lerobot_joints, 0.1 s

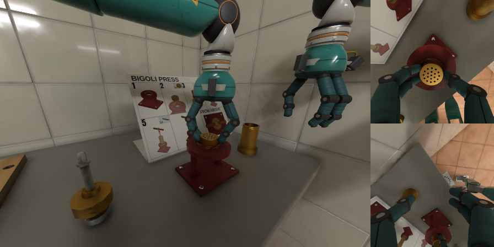R joints 87 77 -56 104 94 -94 -132, 493 -289 158, 1 1 -100, -100 1 -1, 67, tips 0 -43 146, 12 41 147, -12 41 147. L joints 115 27 -85 82 -84 81 -29, 481 -62 110, 2 1 -100, -32 -95 -2, 41, tips 0 29 146, 12 -29 147, -12 -29 147. Torso joints 429. Base. Head 0 17. Camera 195 0 229, 96 0 -30, 0 -100 0
{"right_j1.pos": 86.9, "right_j2.pos": 77.2, "right_j3.pos": -56.2, "right_j4.pos": 103.8, "right_j5.pos": 93.9, "right_j6.pos": -93.7, "right_j7.pos": -132.0, "right_grip.pos": 53, "right_thumb_x.pos": 0.0, "right_thumb_y.pos": -43.0, "right_thumb_z.pos": 145.6, "right_index_x.pos": 11.5, "right_index_y.pos": 41.5, "right_index_z.pos": 146.6, "right_middle_x.pos": -11.5, "right_middle_y.pos": 41.5, "right_middle_z.pos": 146.6, "left_j1.pos": 114.5, "left_j2.pos": 26.9, "left_j3.pos": -85.0, "left_j4.pos": 82.5, "left_j5.pos": -84.0, "left_j6.pos": 81.1, "left_j7.pos": -29.2, "left_grip.pos": 32, "left_thumb_x.pos": 0.0, "left_thumb_y.pos": 29.0, "left_thumb_z.pos": 145.9, "left_index_x.pos": 11.5, "left_index_y.pos": -29.1, "left_index_z.pos": 147.1, "left_middle_x.pos": -11.5, "left_middle_y.pos": -28.8, "left_middle_z.pos": 146.9, "t1.pos": 429.1, "forward.pos": 0.0, "left.pos": 0.0, "turn_left.pos": 0.0, "pan.pos": 0.0, "tilt.pos": 17.2}

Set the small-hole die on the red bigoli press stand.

{"right_j1.pos": 90.4, "right_j2.pos": 71.1, "right_j3.pos": -56.9, "right_j4.pos": 96.3, "right_j5.pos": 92.3, "right_j6.pos": -96.1, "right_j7.pos": -133.2, "right_grip.pos": 54, "right_thumb_x.pos": 0.0, "right_thumb_y.pos": -43.3, "right_thumb_z.pos": 145.5, "right_index_x.pos": 11.5, "right_index_y.pos": 41.6, "right_index_z.pos": 146.4, "right_middle_x.pos": -11.5, "right_middle_y.pos": 41.6, "right_middle_z.pos": 146.4, "left_j1.pos": 114.6, "left_j2.pos": 27.3, "left_j3.pos": -84.8, "left_j4.pos": 82.9, "left_j5.pos": -83.9, "left_j6.pos": 81.2, "left_j7.pos": -29.2, "left_grip.pos": 36, "left_thumb_x.pos": 0.0, "left_thumb_y.pos": 31.5, "left_thumb_z.pos": 145.9, "left_index_x.pos": 11.5, "left_index_y.pos": -32.5, "left_index_z.pos": 147.0, "left_middle_x.pos": -11.5, "left_middle_y.pos": -32.3, "left_middle_z.pos": 146.8, "t1.pos": 428.9, "forward.pos": 0.0, "left.pos": -0.2, "turn_left.pos": 0.0, "pan.pos": 0.1, "tilt.pos": 17.3}
